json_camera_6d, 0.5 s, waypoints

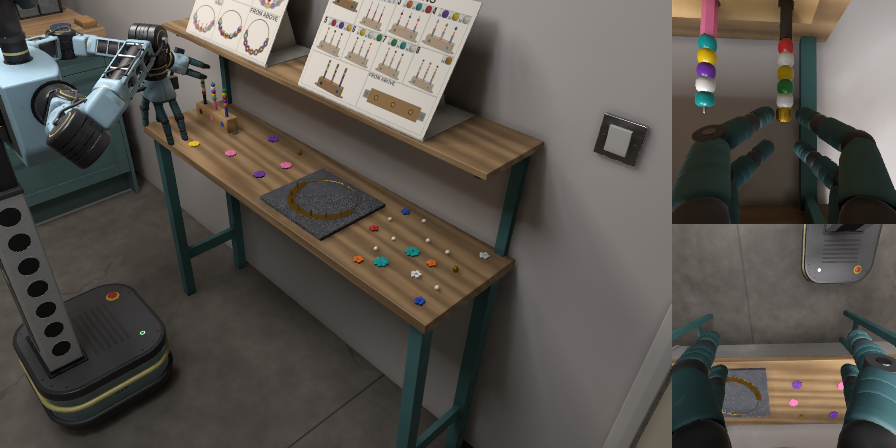R -424 -237 1415, -1 81 58, -66 -44 61, 112, tips 19 -66 131, 19 66 131, -19 66 131, -19 -66 131. L -468 -538 2000, 62 3 78, -70 -41 58, 18, tips 18 18 131, 19 -16 131, -19 -17 131, -19 18 131. Base. Camera 1706, 1 -81 -58
{"right": {"position": [-0.424, -0.237, 1.415], "rotation": [-0.751, 0.378, -0.541, -0.660, -0.445, 0.606], "gripper": 0.112, "thumb": [0.019, -0.066, 0.131], "index": [0.019, 0.066, 0.131], "middle": [-0.019, 0.066, 0.131], "ring": [-0.019, -0.066, 0.131]}, "left": {"position": [-0.468, -0.538, 2.000], "rotation": [-0.339, 0.910, 0.241, -0.704, -0.415, 0.576], "gripper": 0.018, "thumb": [0.018, 0.018, 0.131], "index": [0.019, -0.016, 0.131], "middle": [-0.019, -0.017, 0.131], "ring": [-0.019, 0.018, 0.131]}, "base": [0.000, 0.000, 0.000]}

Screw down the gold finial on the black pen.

{"right": {"position": [-0.426, -0.237, 1.415], "rotation": [-0.749, 0.382, -0.541, -0.663, -0.439, 0.607], "gripper": 0.112, "thumb": [0.019, -0.066, 0.131], "index": [0.019, 0.066, 0.131], "middle": [-0.019, 0.066, 0.131], "ring": [-0.019, -0.066, 0.131]}, "left": {"position": [-0.469, -0.539, 2.000], "rotation": [-0.321, 0.919, 0.231, -0.741, -0.395, 0.543], "gripper": 0.000, "thumb": [0.018, 0.013, 0.131], "index": [0.019, -0.012, 0.131], "middle": [-0.019, -0.010, 0.131], "ring": [-0.019, 0.011, 0.131]}, "base": [0.000, 0.000, 0.000]}
